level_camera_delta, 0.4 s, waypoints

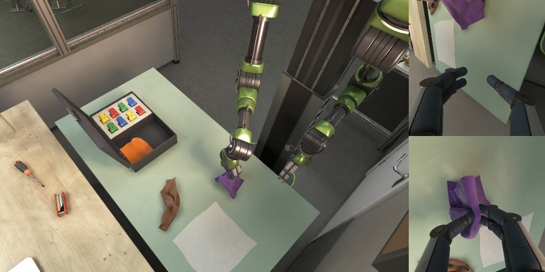R 158 1131 542, 17 97 -19, 65 -25 -72, 0, tips 0 -9 144, 12 8 146, -12 8 146. L 395 1107 520, -50 74 -44, 55 67 50, 35, tips 0 27 146, 12 -25 147, -12 -26 147. Base. Camera 2084, 2 83 55, 100 -3 0

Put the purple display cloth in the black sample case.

R495458499488500489500t500502499i500498499m500499499 L500500500500500500499t500499500i500500500m500500500 B500500500
